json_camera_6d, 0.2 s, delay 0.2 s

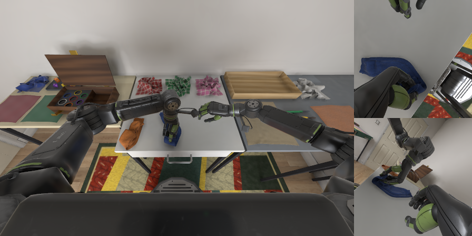R 138 4 619, -47 40 78, -85 -45 -28, 24, tips 15 27 124, 21 66 125, 4 67 125, -13 67 122, -27 68 110. L -31 108 588, -24 95 18, -23 13 -96, 0, tips 16 -44 122, 21 -57 125, 5 -56 124, -12 -53 122, -28 -55 109. Base. Head 0 55. Camera 1362, 0 -57 -82
{"right": {"position": [0.138, 0.004, 0.619], "rotation": [-0.243, 0.794, -0.557, -0.846, -0.454, -0.279], "gripper": 0.024, "thumb": [0.015, 0.027, 0.124], "index": [0.021, 0.066, 0.125], "middle": [0.004, 0.067, 0.125], "ring": [-0.013, 0.067, 0.122], "little": [-0.027, 0.068, 0.110]}, "left": {"position": [-0.031, 0.108, 0.588], "rotation": [0.943, 0.272, -0.192, -0.233, 0.126, -0.964], "gripper": 0.000, "thumb": [0.016, -0.044, 0.122], "index": [0.021, -0.057, 0.125], "middle": [0.005, -0.056, 0.124], "ring": [-0.012, -0.053, 0.122], "little": [-0.028, -0.055, 0.109]}, "base": [0.000, 0.000, 0.000], "head": [-0.002, 0.961]}

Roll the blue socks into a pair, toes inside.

{"right": {"position": [0.138, 0.004, 0.619], "rotation": [-0.243, 0.794, -0.557, -0.846, -0.454, -0.279], "gripper": 0.024, "thumb": [0.015, 0.027, 0.124], "index": [0.021, 0.066, 0.125], "middle": [0.004, 0.067, 0.125], "ring": [-0.012, 0.067, 0.122], "little": [-0.027, 0.069, 0.110]}, "left": {"position": [-0.029, 0.102, 0.595], "rotation": [0.943, 0.272, -0.192, -0.226, 0.099, -0.969], "gripper": 0.000, "thumb": [0.016, -0.054, 0.118], "index": [0.021, -0.049, 0.122], "middle": [0.005, -0.054, 0.123], "ring": [-0.012, -0.052, 0.122], "little": [-0.028, -0.055, 0.109]}, "base": [0.000, 0.000, 0.000], "head": [-0.004, 0.961]}
